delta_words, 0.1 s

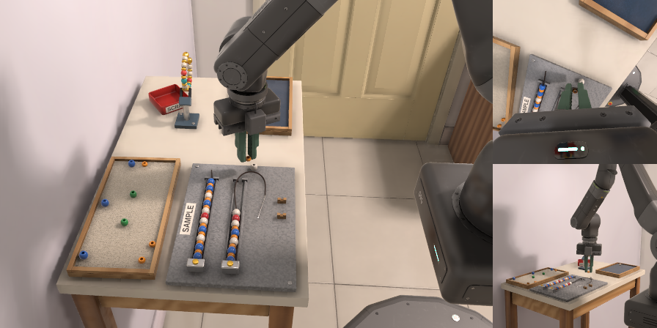R -1 591 709, -1 100 -1, 91 1 42, 11. Base. Camera 637, 0 66 75, 100 0 0

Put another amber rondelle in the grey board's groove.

R right 10 down 10 away 10 tipaway 1 ccw 1 tipright 1 close 3 B500500500
